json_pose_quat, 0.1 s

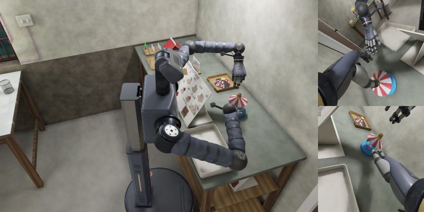R 448 134 145, 0 0 -100, 53 85 0, 30, tips 55 104 74, 27 144 97, 4 154 101, -18 145 97, -40 123 85. L 509 357 272, -1 0 -100, 1 100 0, 70, tips 15 -4 124, 24 -89 125, 6 -90 125, -10 -40 66, -22 -39 59. Base. Camera 64 -945 1273, -3 74 -68, 100 1 -3
{"right": {"position": [0.448, 0.134, 0.145], "rotation": [0.001, 0.276, 0.961, 0.002], "gripper": 0.030, "thumb": [0.055, 0.104, 0.074], "index": [0.027, 0.144, 0.097], "middle": [0.004, 0.154, 0.101], "ring": [-0.018, 0.145, 0.097], "little": [-0.040, 0.123, 0.085]}, "left": {"position": [0.509, 0.357, 0.272], "rotation": [0.003, -0.003, -1.000, 0.002], "gripper": 0.070, "thumb": [0.015, -0.004, 0.124], "index": [0.024, -0.089, 0.125], "middle": [0.006, -0.090, 0.125], "ring": [-0.010, -0.040, 0.066], "little": [-0.022, -0.039, 0.059]}, "base": [0.000, 0.000, 0.000]}

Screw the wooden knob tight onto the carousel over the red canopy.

{"done": true}
